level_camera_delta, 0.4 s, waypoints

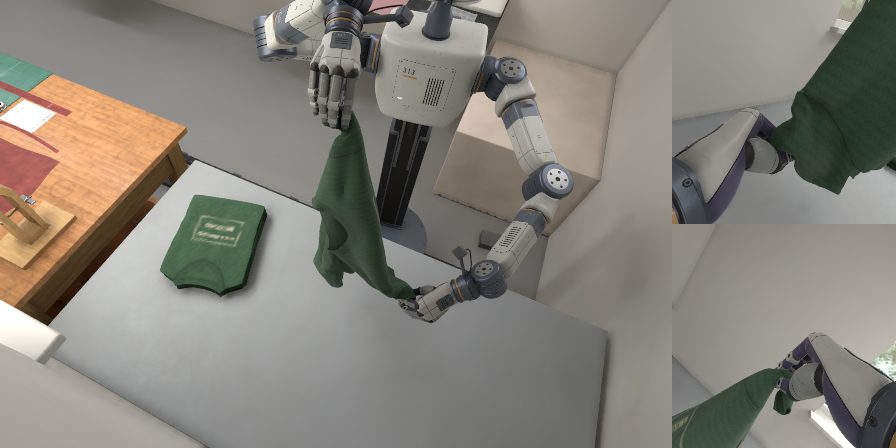R 28 494 530, -6 84 -55, -9 -55 -83, 1, tips 14 36 125, 21 52 126, 3 53 127, -13 48 122, -28 49 109. L 211 1008 426, -61 69 39, 59 7 80, 0, tips 15 -40 125, 22 -51 126, 5 -49 126, -12 -46 122, -28 -49 109. Base. Camera 1299, 3 84 54, 100 -4 0

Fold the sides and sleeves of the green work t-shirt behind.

R497520518503501499499t507543476i497475487m502486492r500499500l500500500 L561465488491496495500t506458476i496526487m500514492r500500500l500500500 B500500500
